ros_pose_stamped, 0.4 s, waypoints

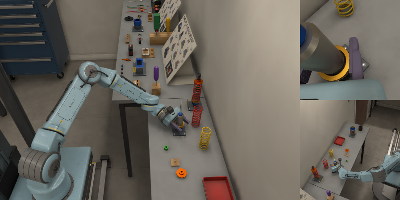R 611 246 46, 72 -61 -34, -65 -76 0, 55. Camera 461 -515 918, 1 74 -67, 100 -2 -1
pose: {position: {x: 0.6110, y: 0.2459, z: 0.0462}, orientation: {x: 0.768, y: -0.282, z: 0.539, w: 0.197}}
gripper: {position: 0.0547}

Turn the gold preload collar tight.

pose: {position: {x: 0.5857, y: 0.2475, z: 0.0455}, orientation: {x: 0.770, y: -0.280, z: 0.540, w: 0.195}}
